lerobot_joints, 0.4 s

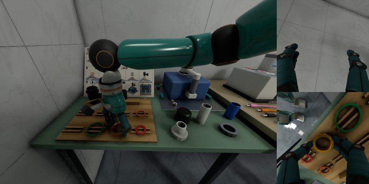R joints 70 40 -66 104 63 -89 59, 420 -81 14, 1 -1 -100, 96 29 0, 50, tips 0 -34 145, 12 33 146, -12 34 147. L joints 165 -17 43 58 98 104 -166, 358 34 901, 91 40 -10, 0 -22 -97, 126, tips 0 75 145, 12 -74 147, -12 -74 147. Torso joints 446. Base. Head -27 29. Camera 186 -41 279, 78 -40 -48, -46 -89 0
{"right_j1.pos": 70.2, "right_j2.pos": 39.6, "right_j3.pos": -65.7, "right_j4.pos": 103.9, "right_j5.pos": 62.6, "right_j6.pos": -89.3, "right_j7.pos": 58.7, "right_grip.pos": 40, "right_thumb_x.pos": 0.0, "right_thumb_y.pos": -34.2, "right_thumb_z.pos": 145.3, "right_index_x.pos": 11.5, "right_index_y.pos": 33.0, "right_index_z.pos": 146.4, "right_middle_x.pos": -11.5, "right_middle_y.pos": 33.8, "right_middle_z.pos": 146.7, "left_j1.pos": 165.0, "left_j2.pos": -16.9, "left_j3.pos": 43.1, "left_j4.pos": 57.9, "left_j5.pos": 98.2, "left_j6.pos": 103.6, "left_j7.pos": -165.9, "left_grip.pos": 100, "left_thumb_x.pos": 0.0, "left_thumb_y.pos": 75.1, "left_thumb_z.pos": 145.4, "left_index_x.pos": 11.5, "left_index_y.pos": -74.1, "left_index_z.pos": 146.5, "left_middle_x.pos": -11.5, "left_middle_y.pos": -74.1, "left_middle_z.pos": 146.5, "t1.pos": 445.6, "forward.pos": 0.0, "left.pos": 0.0, "turn_left.pos": 0.0, "pan.pos": -27.2, "tilt.pos": 28.6}

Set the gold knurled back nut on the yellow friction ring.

{"right_j1.pos": 73.2, "right_j2.pos": 49.9, "right_j3.pos": -62.8, "right_j4.pos": 109.1, "right_j5.pos": 70.8, "right_j6.pos": -90.5, "right_j7.pos": 38.0, "right_grip.pos": 28, "right_thumb_x.pos": 0.0, "right_thumb_y.pos": -20.5, "right_thumb_z.pos": 142.5, "right_index_x.pos": 11.5, "right_index_y.pos": 21.4, "right_index_z.pos": 144.5, "right_middle_x.pos": -11.5, "right_middle_y.pos": 22.1, "right_middle_z.pos": 144.7, "left_j1.pos": 165.0, "left_j2.pos": -16.9, "left_j3.pos": 43.1, "left_j4.pos": 57.9, "left_j5.pos": 98.2, "left_j6.pos": 103.6, "left_j7.pos": -165.9, "left_grip.pos": 100, "left_thumb_x.pos": 0.0, "left_thumb_y.pos": 75.1, "left_thumb_z.pos": 145.4, "left_index_x.pos": 11.5, "left_index_y.pos": -74.1, "left_index_z.pos": 146.5, "left_middle_x.pos": -11.5, "left_middle_y.pos": -74.1, "left_middle_z.pos": 146.5, "t1.pos": 445.8, "forward.pos": -0.1, "left.pos": 0.0, "turn_left.pos": 0.0, "pan.pos": -27.1, "tilt.pos": 28.5}
